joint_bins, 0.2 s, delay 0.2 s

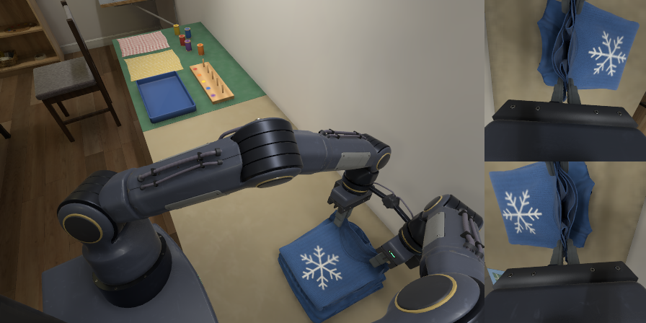R joints -5 65 4 58 -15 70 -76, 581 -98 893, -20 14 -97, 98 5 -20, 7. L joints -33 76 -47 57 39 74 -91, 575 29 893, -19 -16 -97, -98 -4 19, 7. Torso joints 567. Base. Camera 178 -172 1559, 30 59 -75, 88 -47 -2

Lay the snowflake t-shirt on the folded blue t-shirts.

128 128 128 128 128 128 128 12 128 128 128 128 128 128 128 12 128 128 128 128
